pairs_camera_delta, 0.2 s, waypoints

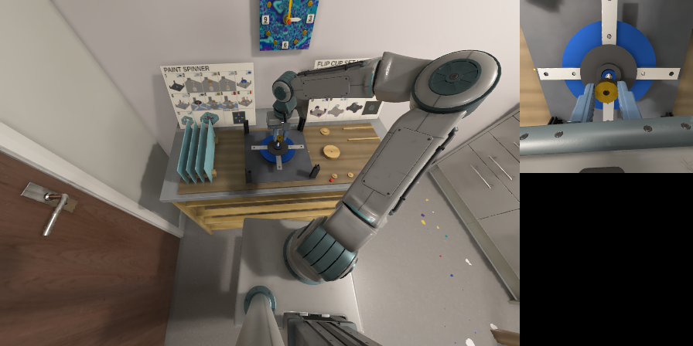R 82 -147 718, 0 51 86, -99 10 -5, 29. Base. Camera 660, 0 -51 -86

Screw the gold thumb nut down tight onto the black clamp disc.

position x=-4 y=+2 z=+0 rotation rx=+0.0 ry=-0.7 rz=-1.2 grip=-6 | base forward=+0 left=+0 turn_left=+0.0
